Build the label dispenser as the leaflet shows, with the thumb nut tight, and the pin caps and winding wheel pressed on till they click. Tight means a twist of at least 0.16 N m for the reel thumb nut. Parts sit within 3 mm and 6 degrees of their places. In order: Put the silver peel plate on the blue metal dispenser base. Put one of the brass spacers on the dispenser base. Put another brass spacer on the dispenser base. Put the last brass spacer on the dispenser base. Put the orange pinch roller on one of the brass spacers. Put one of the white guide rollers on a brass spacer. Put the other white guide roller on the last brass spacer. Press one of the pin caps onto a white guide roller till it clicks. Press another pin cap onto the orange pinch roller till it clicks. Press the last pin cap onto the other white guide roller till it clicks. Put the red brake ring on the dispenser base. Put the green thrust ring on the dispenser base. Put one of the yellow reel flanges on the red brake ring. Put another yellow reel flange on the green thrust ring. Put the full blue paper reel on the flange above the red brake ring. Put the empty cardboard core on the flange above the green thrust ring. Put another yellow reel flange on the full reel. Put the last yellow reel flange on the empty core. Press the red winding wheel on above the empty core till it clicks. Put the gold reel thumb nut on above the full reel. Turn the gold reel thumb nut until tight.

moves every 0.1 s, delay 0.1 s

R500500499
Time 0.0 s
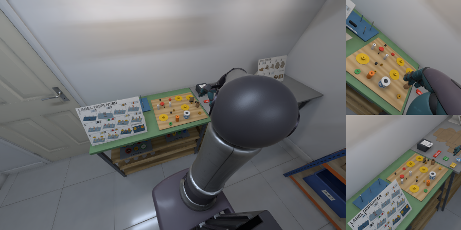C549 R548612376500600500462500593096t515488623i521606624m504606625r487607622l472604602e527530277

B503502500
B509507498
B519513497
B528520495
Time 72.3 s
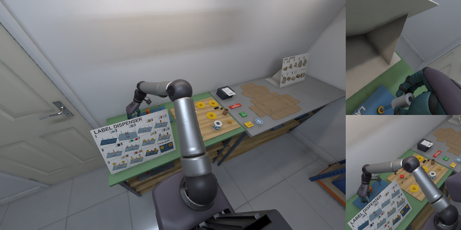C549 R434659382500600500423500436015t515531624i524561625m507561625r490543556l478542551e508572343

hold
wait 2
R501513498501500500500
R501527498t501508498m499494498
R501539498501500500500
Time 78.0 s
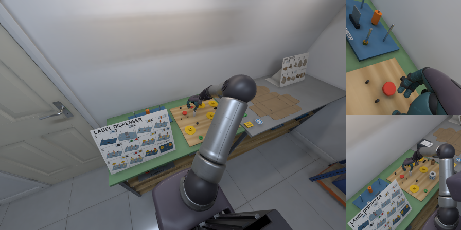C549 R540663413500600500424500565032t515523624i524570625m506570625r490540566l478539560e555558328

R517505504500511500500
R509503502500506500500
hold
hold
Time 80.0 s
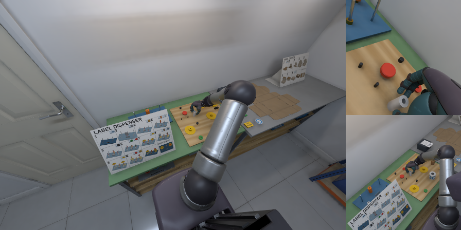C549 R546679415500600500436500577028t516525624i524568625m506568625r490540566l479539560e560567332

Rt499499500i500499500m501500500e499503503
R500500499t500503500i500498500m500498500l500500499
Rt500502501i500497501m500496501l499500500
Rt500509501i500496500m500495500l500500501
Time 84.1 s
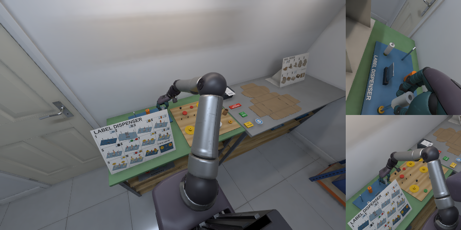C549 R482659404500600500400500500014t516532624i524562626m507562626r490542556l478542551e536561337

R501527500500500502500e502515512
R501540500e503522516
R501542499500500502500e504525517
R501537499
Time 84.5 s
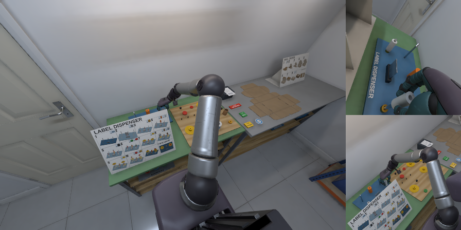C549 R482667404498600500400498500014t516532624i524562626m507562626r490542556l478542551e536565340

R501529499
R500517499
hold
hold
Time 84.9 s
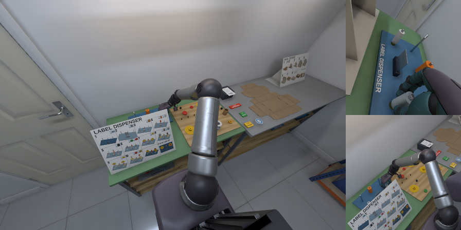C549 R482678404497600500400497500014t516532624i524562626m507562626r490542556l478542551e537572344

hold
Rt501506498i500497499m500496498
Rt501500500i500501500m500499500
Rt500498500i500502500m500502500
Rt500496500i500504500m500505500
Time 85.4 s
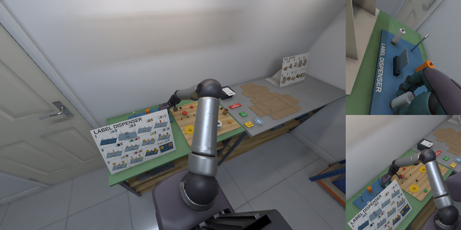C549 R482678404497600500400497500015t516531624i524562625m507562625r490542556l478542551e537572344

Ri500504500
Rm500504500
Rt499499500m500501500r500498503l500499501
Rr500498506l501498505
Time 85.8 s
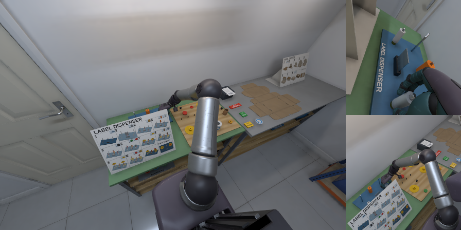C549 R482678404497600500400497500024t516528624i524566626m507567625r490542556l478542551e537572344

R501492500t499496500i500504500m500503500l500499504
R501478500l501499506
R502464500500501500500t500499500i500501500m500501500r500500502
R503455502500502500500r500500502l501499504
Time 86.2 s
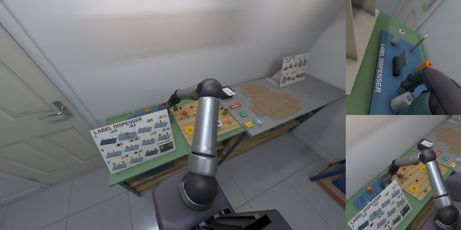C549 R482676404497600500400497500029t515525624i524569626m507569626r490540562l478540556e537570343

R512460510500506499500r500500502l500500502
R525473522500512499500r500500502
R537488531499518499500r500500502
R543499537499521499500
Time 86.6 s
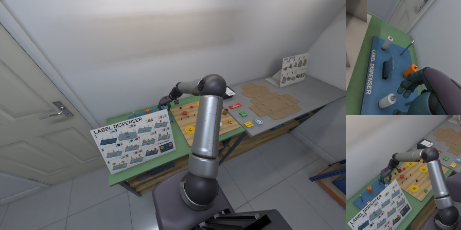C549 R486663408498600500400498507028t515526624i524569626m507569625r490540564l478539559e537564339

R545506539500521499500
R546510539500522499500
R546511539501522499500
R545512538501522499500
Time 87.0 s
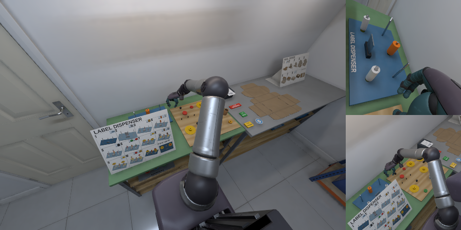C549 R501664421499600500405499532028t515526624i524569626m507569625r490540566l478539560e541568341

R540512534501519499500
R532513528500515499500
R521511518500510499500
hold
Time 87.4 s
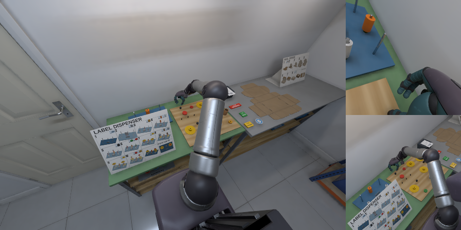C549 R516668434500600500416500553028t515526624i524569626m507569625r490540566l478539560e543575345

R503502502
hold
R500500499
hold
R500505499
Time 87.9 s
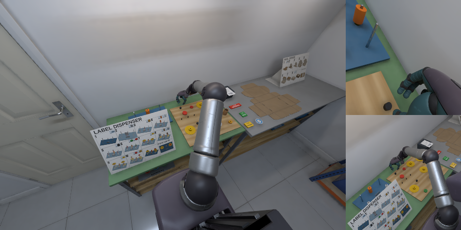C549 R518670436500600500418500557028t515526624i524569626m507569625r490540566l478539560e544577346

R499515499
R499525500
R499530500
R500529500t500502500i500498500m500498500
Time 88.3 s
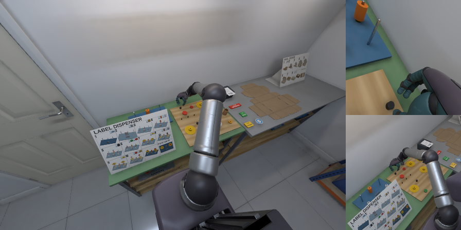C549 R518675437500600500418500557028t515526624i524569626m507569625r490540566l478539560e544579347

R500524499t501509498i499495499m499495498r500500499l501500499
R500516498t500503499i499497499m500498499r501500500l501500500
Rt501510498i499495499m500495499r500500498l500500498
R500502499t500499500i500499500m500500501r500500501l500500501
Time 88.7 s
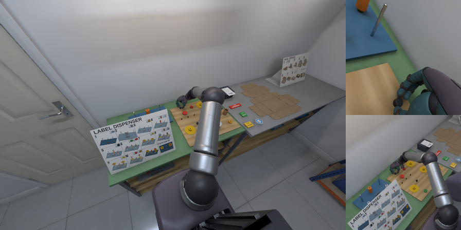C549 R518684437500600500418500557019t516531623i523565625m506565624r490540565l479539559e545585349

Rt500506499i500497499m500497499r500501499l500500499
Rt499494502i501498501m500497501r500500502l500500501
Rr500500501
Ri500504501m500497501
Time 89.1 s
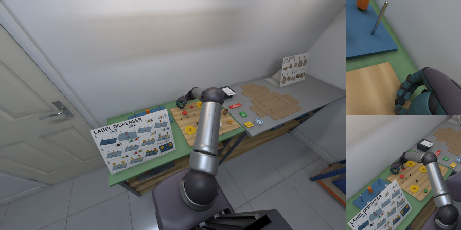C549 R518685437500600500418500557014t515533623i523562625m506563624r490540565l479539559e545585349

Ri500504500m500495500
R498492498t501509498i499495499m500497499r500500499
R496478496500499500500t500506500i500495500m500497500r500500501e494485495
R486467490500494500500t500505500i500495500r500500501e491477492
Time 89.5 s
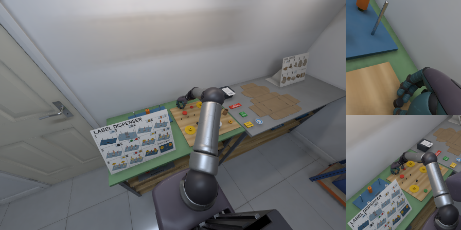C549 R518684437500600500418500557016t515530624i524564625m506558625r490540566l478539559e545585349

R472464481500488500500t500503499i500498499m500498499r499500500e489473490
R459468473500482500500t502511496i499495498m499495497r500500497l501500498e487475490
R453473468500479500500t503519493i498491497m499492496e486478490
R451478466500478500500t502516494i498492497m500494497r500500497l501501497e485482492
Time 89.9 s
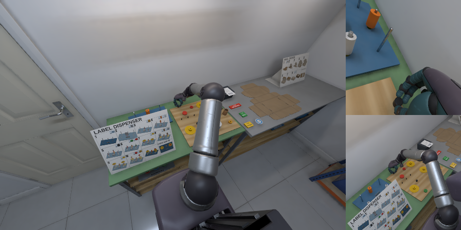C549 R510673431500600500412500547010t515534624i524561625m506556624r490540566l478539559e542576346

R450481466500477500500t501514495i499492497m500494497r500500497e484485494
R450483467500477500500t500508497i500495498m500495498r500500497l501500498e483488495
R449485466499477500500t498492504i501501502m500505503r500500503l500499503e482490496
R450486466499478501500t499495502i500502501m500503502l500499503e481492497
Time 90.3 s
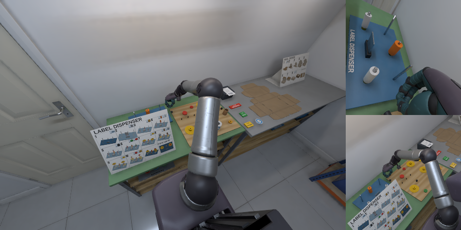C549 R492666420501600501402501521000t517546620i523555623m506551622r490540562l479540556e536570343

R450486466500478501500t498493503i500501501m500505502l500500503
R450487467500478500500t499496502m500503501
R450488467500477500500l500500501
R450489467500477500500
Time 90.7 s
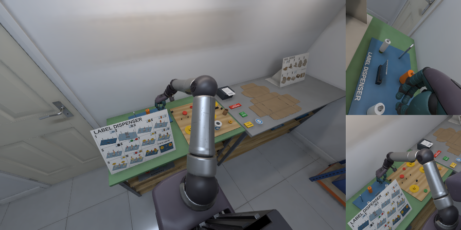C549 R475661408500600501400500494002t515538624i523556625m506556625r490540566l479539559e530566342

R451489467499477500500
R450490466499478500500
R450492466500478500500
R451495466500478500500
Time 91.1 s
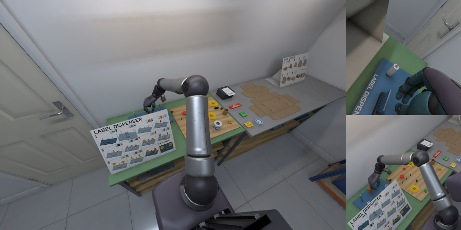C549 R457658397500600500406500466004t515537625i523556625m506556625r490540566l479539560e521566342

R451498467500478500500
R457505471500480500500
R468513478500485500500
R481515486500491501500
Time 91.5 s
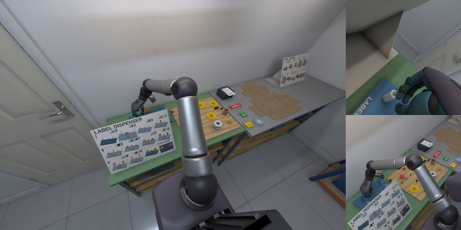C549 R440657385501600501418501443004t515537625i523556625m506556625r490540566l479539560e511569342

R492510493
hold
R500500499500499500500
hold
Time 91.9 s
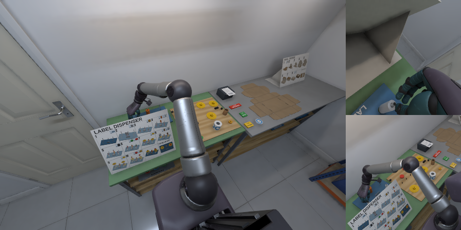C549 R435661382500600501423500436004t515537625i523556625m506556625r490540566l479539560e508572343

hold
hold
R502500499499500505500
R503500499498501510500
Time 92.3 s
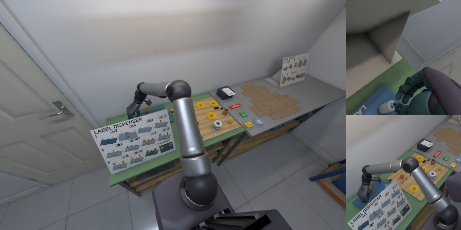C549 R435661382500600500423501436004t515537625i523556625m506556625r490540566l479539560e507573344

R505501499497501514500
R504502499496500515500
R503506499497500513500
R502509499498500508500
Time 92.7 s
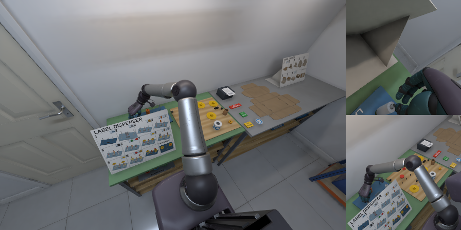C549 R435662382486599497424488436004t515537625i523556625m506556625r490540566l479539560e514574346

R502509499499500504500
R501508499
R501508499
R501508499
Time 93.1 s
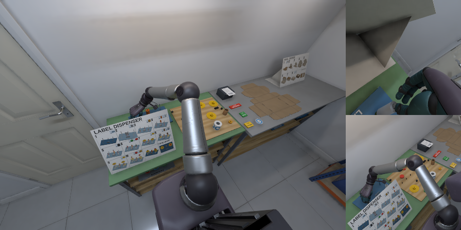C549 R435665382479598495425481437004t515537625i523556625m506556625r490540566l479539560e517578348

hold
hold
R500500499
hold
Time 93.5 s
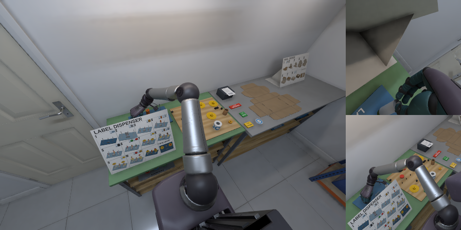C549 R435667382479598495425481437005t515536625i523556625m506556625r490540566l479539560e517579349

Rt501501499
hold
R500498499t501502499
R501496499
R501495499
Rt500503500
hold
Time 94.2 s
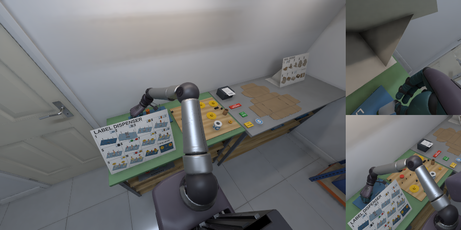C549 R435667382479598495425481436005t515536624i523556625m506556625r490540566l479539560e517578348

hold
hold
R500498499
R500497499
R500499499
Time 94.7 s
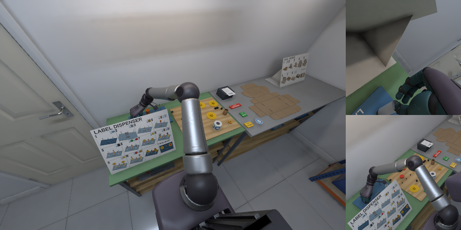C549 R435666382479598495425481437004t516538625i523556625m506556625r490540566l479539560e517578348

R501502499t499501499
R501505499
R501506499
hold
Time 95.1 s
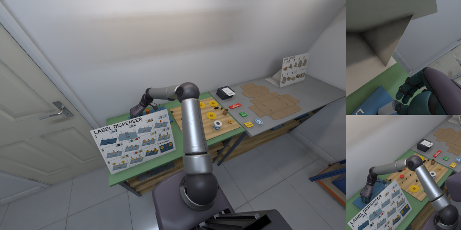C549 R435667382479598495425481437003t515538624i523556625m506556625r490540566l479539560e517578349

R500503499t500501500
hold
hold
R500498499t500502500
R500496499
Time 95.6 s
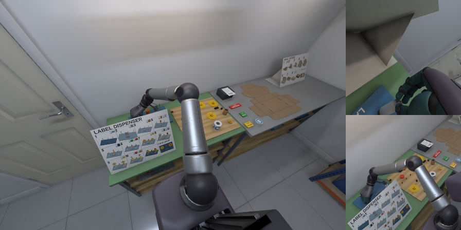C549 R435668382479598495425481436004t514537624i523556625m506556625r490540566l479539560e517579349

hold
Rt501502500
R501498499
Rt501503499
hold
Rt500504499
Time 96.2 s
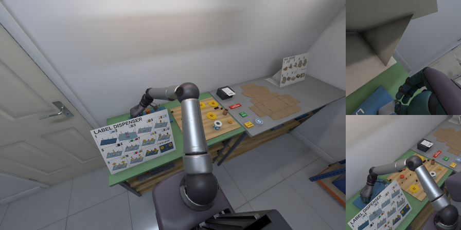C549 R435667382479598495425481437005t515537625i523556625m506556625r490540566l479539560e517579349

R500497499
R500496499
R500498499
R500502499
R501506499
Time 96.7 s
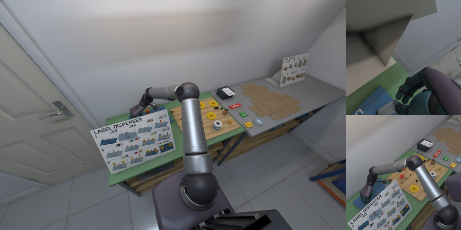C549 R435666382479598495425481436003t515538625i523556625m506556625r490540566l479539560e517578348

R501507499
hold
R500503498
hold
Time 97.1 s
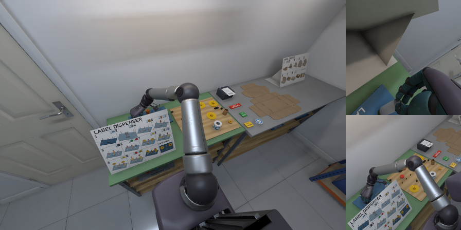C549 R435668382479598495425481437003t515538625i523556625m506556625r490540566l479539560e517579349

Rt501501499
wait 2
R500498498
R500496498
R500495499
hold
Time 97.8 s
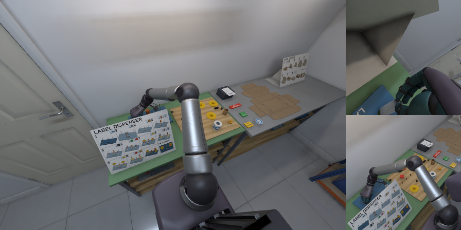C549 R435668382479598495425481436004t515537624i523556625m506557625r490540566l479539560e517579349

hold
hold
hold
R501487499t500489499i500513500m500513500
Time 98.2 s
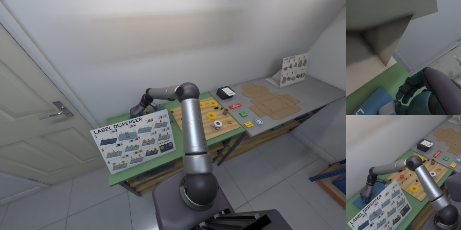C549 R435667382479598495425481436005t516537624i523556625m506557625r490540566l479539560e517579349

R505475502t500485499i500514500m500514500e500487493
R519472511t499486500
R534478521t499494500
R547487530t500499501
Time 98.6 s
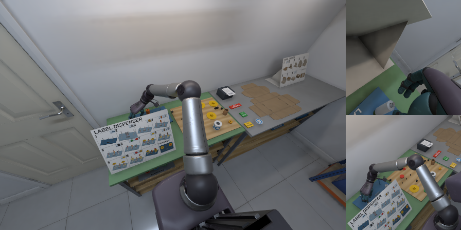C549 R438660384479598496425481436032t515523624i523570625m506570625r490540566l479539560e518575347

R553494534
R553499533500502500500
R548500530500505499500
R537501522499511499500
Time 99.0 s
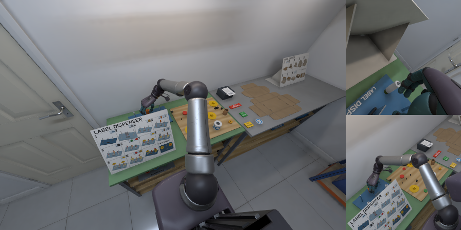C549 R456657395479598496424481438032t515523624i523570625m506570625r490540566l479539560e525577348

R527500516498516498500
R520500511498520498500
R518500510498522497500
R518501510498523497500
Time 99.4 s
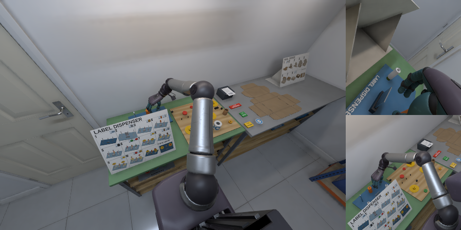C549 R465658402480598497413481454032t515523624i523570625m506570625r490540566l479539560e532576347

R517500510499522497500
R517500510499522498500
R517500510499522498500
R518501510498522498500
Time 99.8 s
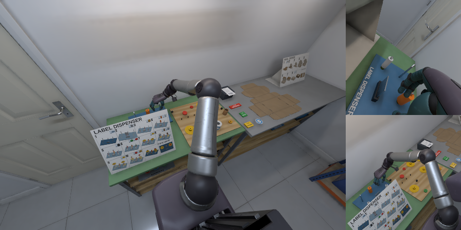C549 R471658406483599500403484480032t515523624i523570625m506570625r490540566l479539560e536571344

R517501510498522497500
R517501510498522497500
R517500510499522497500
R517501510499522498500
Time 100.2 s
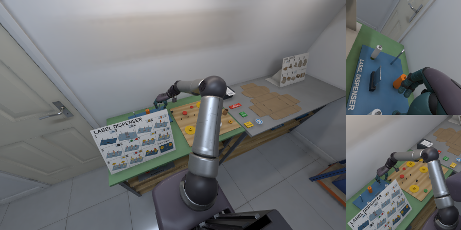C549 R477659410487599502401487507032t515523624i523570625m506570625r490540566l479539560e539566340

R517500510499522498500
R517501510498522498500
R517501510498522497500
R517501510498522497500
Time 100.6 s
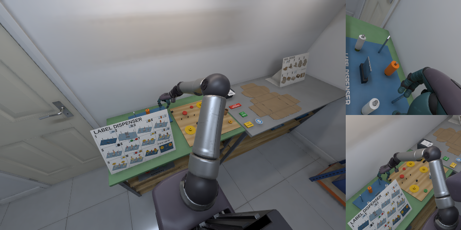C549 R483659414490599503406490533032t515523624i523570625m506570625r490540566l479539560e539562337

R517500510499522497500
R517501510499522497500
R517501510499522497500
R516502510498522498500
